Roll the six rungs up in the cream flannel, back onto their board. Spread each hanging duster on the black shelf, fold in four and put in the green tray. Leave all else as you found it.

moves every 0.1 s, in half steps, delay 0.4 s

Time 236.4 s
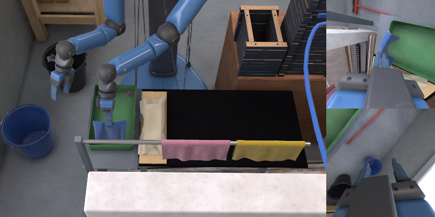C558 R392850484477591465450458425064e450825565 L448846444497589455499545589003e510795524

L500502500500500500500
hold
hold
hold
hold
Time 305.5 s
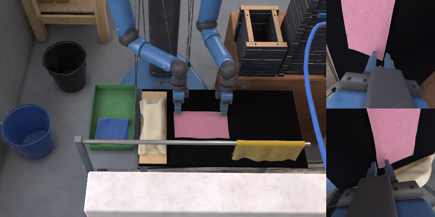C558 R523882483500594465499465406025e465836558 L576882482499594465501535594025e558837580

R500494508504500502500 L500494508506500500500
R500492511506500500504 L500492508506500500504
R501490510506500500500 L498492510506500500500
R500490508506500500500 L500490508506500500500
R501490507506500500500 L501490510506500500500
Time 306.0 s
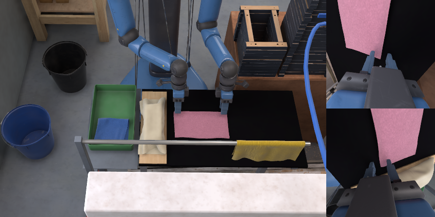C558 R523881485500595468499468405035e465836558 L576882484499595468501532595035e558837580

R501490504506502500500 L501490510504500499503
R503490500507506499500 L503488509503498500500
R506490497506510497500 L505486509501496501500
R510488493504516496500 L510484510500494500500
R513488490506522495500 L511484512501492499503
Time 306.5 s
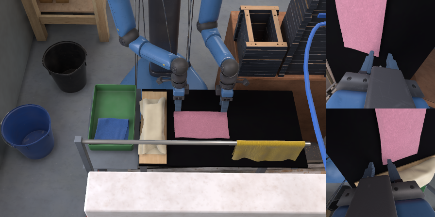C558 R523879488500596473499473404039e466836558 L576879487499596473501527596039e559837579

R516488491506526495500 L512484510503492500500
R519488488506530495500 L514482509501492501500
R520490486504532493500 L515484507500492500500
R520490484504534493500 L514486509500492500504
R519490485506534495500 L511488509500492500500
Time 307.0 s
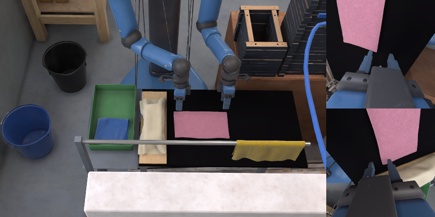C558 R525876487500598478486478403039e469835554 L578876489501597475497525597045e558837579

R520492486506534495500 L510490505501494499500
R522496485504532493500 L507494502
R520498484504532496500 L504496502500498500503
R519500485504532496500
R522500485506532495500
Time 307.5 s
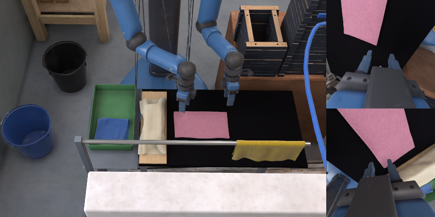C558 R530873483499599483456485411039e475832548 L582871492502597475490525596049e558837579

R523502484506534495500
R523502481504538496500 L500500500500500500503
R523502481506538497500
R523502481506536497500
R523502481504534496500
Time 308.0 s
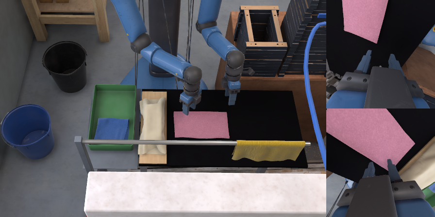C558 R536873478500599489430492429039e481829541 L583870492503597476488524596052e558837579

R522504482504534496500 L499500501500500500503
R519504485504532499500
R516504488504528499500
R513504490503524497500
R510506490501522499500 L500498500500500500503
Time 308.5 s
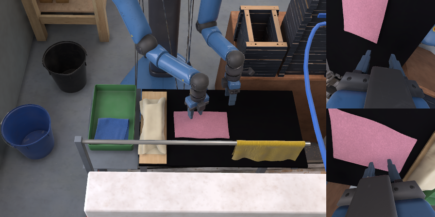C558 R542874473500600494410497457039e487823534 L583871492503597476488524596055e558837579

R510508490503522500500
R510508490503522500500
R509510492503520500500
R507508493501516499500 L500500500500500500503
R504506496501512499500
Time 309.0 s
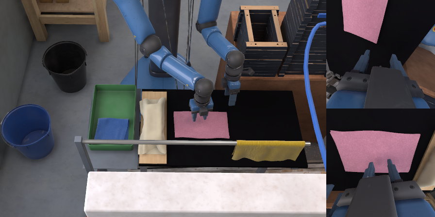C558 R547876470500600497402499482039e492819529 L583871492503597476488524596061e558837579

R503504497500508500500
hold
hold
hold
R500502500
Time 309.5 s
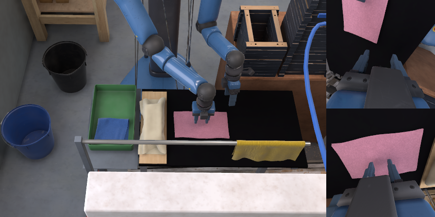C558 R549878468500600500400500499039e494815526 L583871492503597476488524596064e558837579

R500506500
R500512500
R500516500
R501518499
R501516499
R500514500
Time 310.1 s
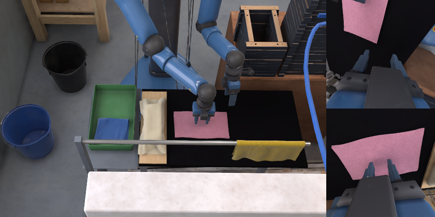C558 R549879467500600500400500501039e495815526 L583871492503597476488524596064e558837579

R500512500
R500510500
R501506499
R500506500
hold
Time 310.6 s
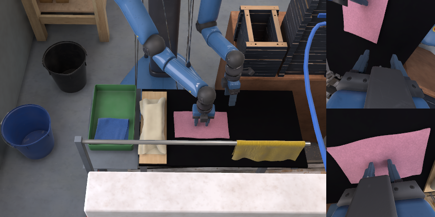C558 R549884467499600500400499501039e495814525 L583871492503597476488524596064e558837579

R500506500500500500497
hold
hold
R499506501
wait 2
R499506501501500501490
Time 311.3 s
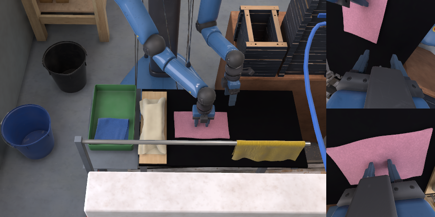C558 R549885467500600499400500501039e495814525 L583870492503597476488524596064e558837579

R499506501500500500490
R499506501500500500503
hold
hold
R497506500500500500495
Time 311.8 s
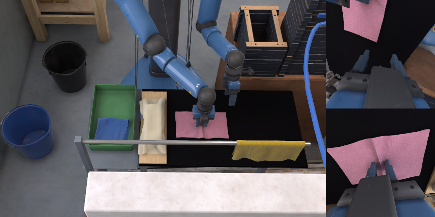C558 R550885467500600500400500501027e496814525 L583870492503597476488524596064e558837579

hold
hold
R499506501501500501490
R499506501501500501490
R499506501500500500503
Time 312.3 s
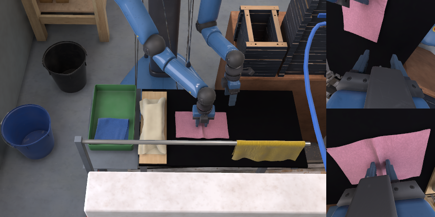C558 R550885467500600499400500501030e495814525 L583870492503597476488524596064e558837579

R497506503500500500495
hold
hold
hold
R499506501500500500494
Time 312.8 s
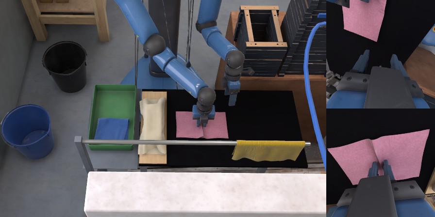C558 R550885467500600499400500501020e496814525 L583870492503597476488524596064e558837579

hold
hold
R499506501501500501495
R499506501501500501495
R499506501500500500504
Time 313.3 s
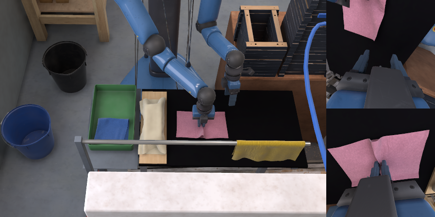C558 R550885467500600499400500501010e495814525 L583870492503597476488524596064e558837579

R499506501500500500495
hold
hold
hold
hold
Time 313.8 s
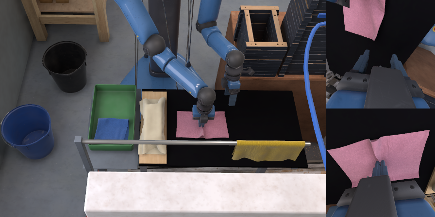C558 R550885467500600499400500501003e495814525 L583870492503597476488524596064e558837579

R499504501
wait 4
R499502501500500500510
R499500501
R499498501
R499494501500500500516
hold
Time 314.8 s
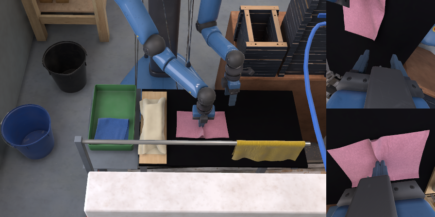C558 R549885467500600499400500501002e495814525 L583870492503597476488524596064e558837579

R500496500500500500510
R500496503
R500496503500500500510
R500498503
R500498503 L500500500
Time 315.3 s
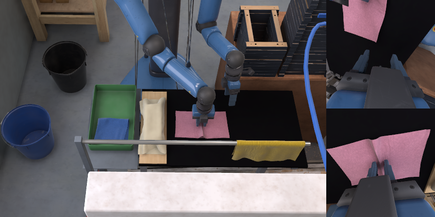C558 R549884467500600499400500501029e495814525 L583870492503597476488524596064e558837579

R501498507
R500500511
R500500514
R500500517
R501500516
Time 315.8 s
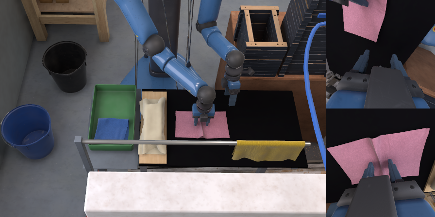C558 R549883468500600500400500501042e495815526 L583871492503597476488524596064e558837579

R501502513
R500502506
R499504501
R500508500
R500508500
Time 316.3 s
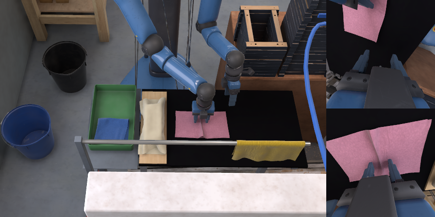C558 R549883472500600499400500501042e493817528 L583871492503597476488524596064e558837579

R500506500
R500506500
R500506500
hold
R500506500500500500496
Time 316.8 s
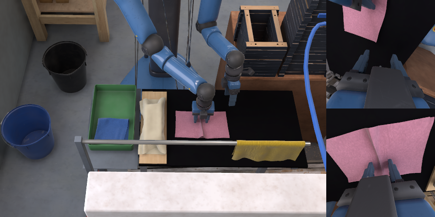C558 R549885472500600500400500501042e493818529 L583871492503597476488524596064e558837579

hold
hold
hold
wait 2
R500506500500500500497
hold
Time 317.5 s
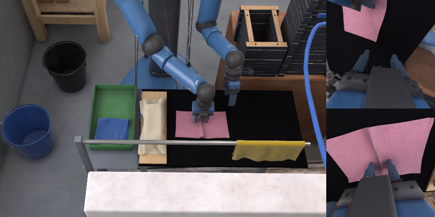C558 R549885472500600499400500501038e494818529 L583871492503597476488524596064e558837579

hold
R499506501500500500497
hold
hold
R499506501501500501496
hold
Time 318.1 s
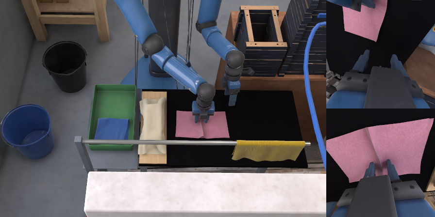C558 R550885472500600499400500501035e494817529 L583871492503597476488524596064e558837579

hold
R499506501500500500497
hold
hold
R499506501500500500497
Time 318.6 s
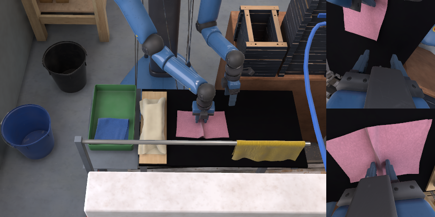C558 R550885472500600500400500501029e494817529 L583871492503597476488524596064e558837579

hold
hold
R499506501501500501497
hold
R497506500500500500500
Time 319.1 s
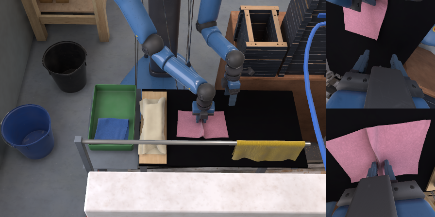C558 R550885472500600499400500501023e494817529 L583871492503597476488524596064e558837579

R497506500500500500497
hold
R499506501500500500496
hold
hold
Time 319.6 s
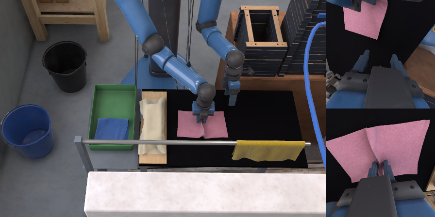C558 R550885472500600500400500501020e494817529 L583871492503597476488524596064e558837579

R499506501500500500497
hold
hold
R499506501501500501497
hold
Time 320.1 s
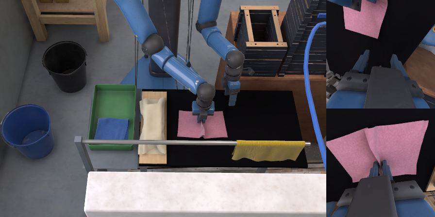C558 R549885472500600500400500501014e494818529 L583871492503597476488524596064e558837579

hold
R499506501500500500497
hold
R499506501500500500505
R499506501500500500495
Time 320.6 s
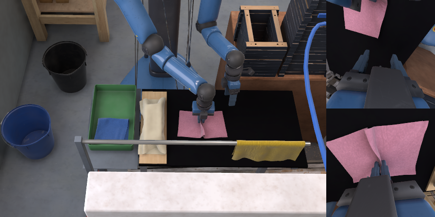C558 R550885472500600500400500501008e494817529 L583871492503597476488524596064e558837579

hold
hold
hold
hold
hold
hold
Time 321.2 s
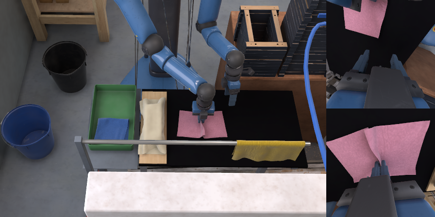C558 R550885472500600500400500501007e494817529 L583871492503597476488524596064e558837579

hold
hold
R497504500
hold
R499504501
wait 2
R499498501
R499492501
R501482499
R501474499500500497500
R500466497
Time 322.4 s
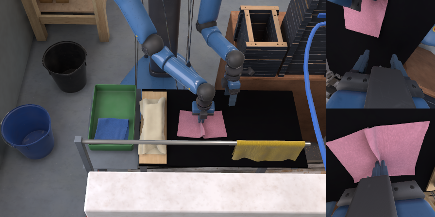C558 R549885472500600500400500501003e494818529 L583871492503597476488524596064e558837579

R499462499500500497500
R501460499500500497500
R501460499500500497500
R500460497502500496500
R500464497502500496500
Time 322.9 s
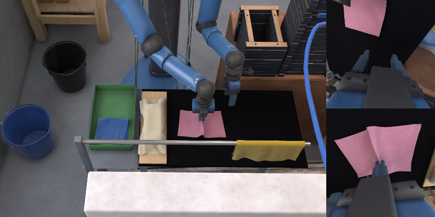C558 R550878472502600499400502501003e493818529 L583871492503597476488524596064e558837579

R503468497500500494500
R506468495499500493500
R507468493497500491500
R509468492496500490500
R510470493497500489500
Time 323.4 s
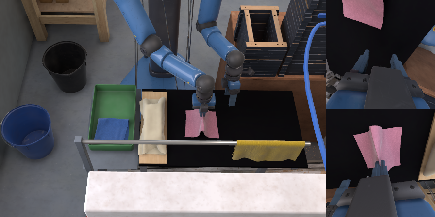C558 R550867471505600500400505501003e492818529 L583871492503597476488524596064e558837579

R512472492497500489500
R514476492497502489500
R514482492497502489500
R516488491499500487500
R519490491499500487500
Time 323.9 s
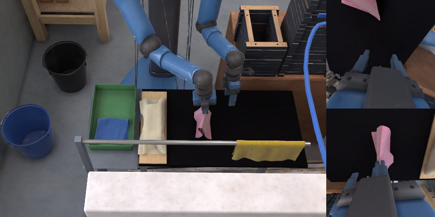C558 R552859469514599498401514501003e491819528 L583871492503597476488524596064e558837579

R521492491500500489500
R523494492500500489500
R519496493499500490500
R513496496
R507498496500500497500
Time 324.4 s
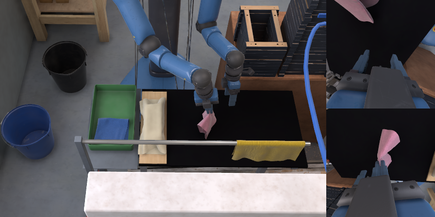C558 R557855467525597496403525501003e491818527 L583871492503597476488524596064e558837579

hold
hold
hold
hold
hold
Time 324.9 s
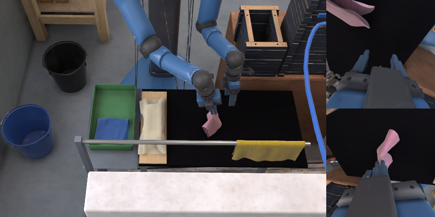C558 R561854465531595496405531501003e491817526 L583871492503597476488524596064e558837579

R497502503500500497500
R494504503
R490508501500498494500
R487510501502498493500
R483512502503500492500
R483512502502500493500
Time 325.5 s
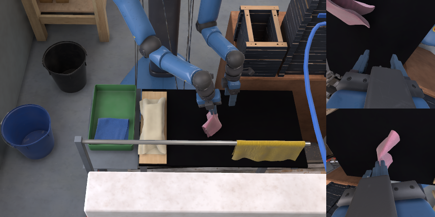C558 R560854465531595496405531501003e491817526 L583871492503597476488524596064e558837579

R480510502500500494500
R479508501500500494500
R475506499
R470506501500500497500
R470506501500500497500
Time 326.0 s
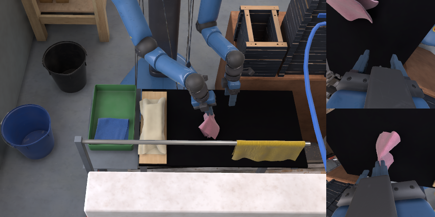C558 R557857466537593498407537501003e486821528 L583871492503597476488524596064e558837579

R470508501
R473510501
R473514501
R472518499
R472518499
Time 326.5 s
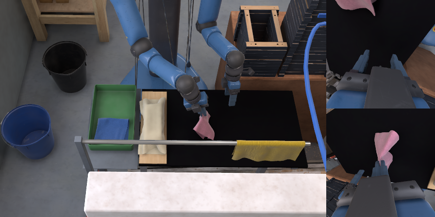C558 R549859466540592498408540501003e481824531 L583871492503597476488524596064e558837579

R473520501500500503500
R473522501
R474524502500500503500
R476524501500500503500
R477526499498500504500
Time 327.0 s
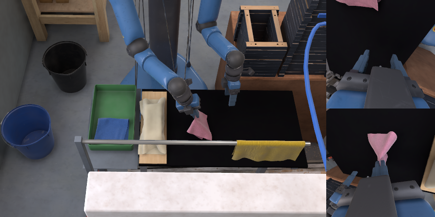C558 R542864466540592498408540501003e476827533 L583871492503597476488524596064e558837579

R477528499500500506500
R480528499500500506500
R482528501500500506500
R484528501
R487526501500500503500
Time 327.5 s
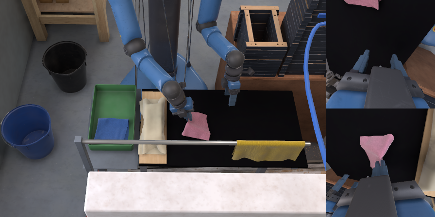C558 R535870466537593497407537501003e473829535 L583871492503597476488524596064e558837579

R487524501501500504500
R489522500
R492518500500500503500
R494514500
hold
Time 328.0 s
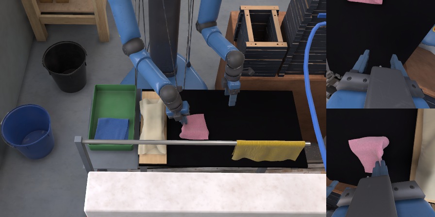C558 R530878466533594498406533501003e472830537 L583871492503597476488524596064e558837579

hold
hold
R500498500 L500496500
R500486503e500486503 L500484500e500484500
R501470501e500468503 L500468500e500466500
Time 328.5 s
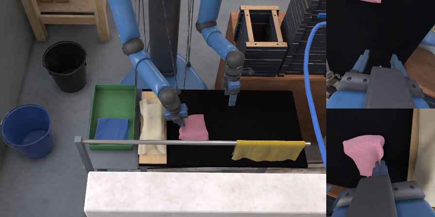C558 R528882466531595498405531501003e471830537 L583871492503597476488524596064e558837579

R500456500e500458500 L500456500e501458499
R500446500e500458500 L500448500e502460496
R500452500e500460500 L500452500e502460496
R500458500e500460500 L500458500e501460499
R500462500e500460500 L500462500e500460500
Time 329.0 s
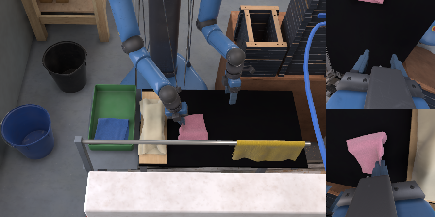C558 R528878466531595498405531501003e471827537 L583866492503597476488524596064e558834579

R500462500e500460500 L500462500e500460500
R500462500e500460500 L499462501e500460500
R500460500e500460500 L499462501e500460500
R500468500e499460501 L500468500e500460503
R500482500e499470501 L500482500e498470504
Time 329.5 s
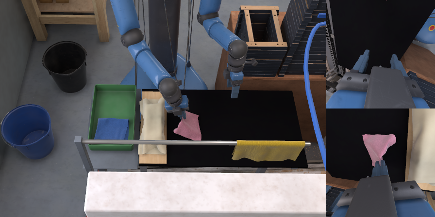C558 R528865466531595498405531501003e471815537 L583853492503597476488524596064e558823578

hold
hold
hold
hold
hold
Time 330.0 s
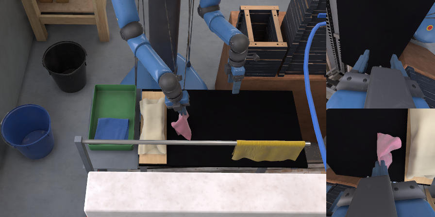C558 R528858466531595498405531501003e471805537 L583846492503597476488524596064e558812579

hold
hold
hold
hold
hold
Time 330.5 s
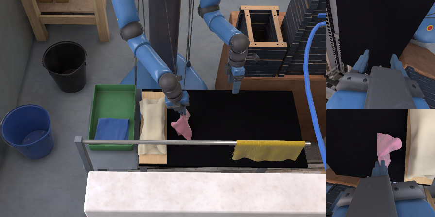C558 R528858466531595498405531501003e471805537 L583846492503597476488524596064e558812579

hold
hold
hold
hold
R499492501499500501500
R499482501497502503500
